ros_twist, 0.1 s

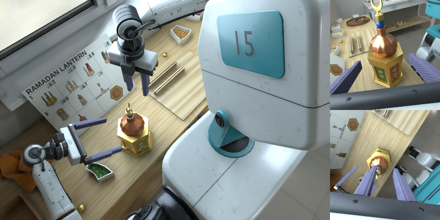R 399 3 360, 0 1 -100, -90 -43 -1, 44. L 422 141 179, -19 -89 -42, -98 21 1, 128. Base. Camera 18 248 978, 37 -35 -86, -69 -72 0

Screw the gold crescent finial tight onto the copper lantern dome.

right_twist: {linear: {x: -0.019, y: -0.206, z: 0.008}, angular: {x: 0.00, y: 0.00, z: 0.00}}
right_gripper: {position: 0.044}
left_twist: {linear: {x: 0.020, y: 0.144, z: 0.070}, angular: {x: 0.00, y: 0.00, z: 0.00}}
left_gripper: {position: 0.128}
cmd_vel: {linear: {x: 0.000, y: 0.000}, angular: {z: 0.00}}
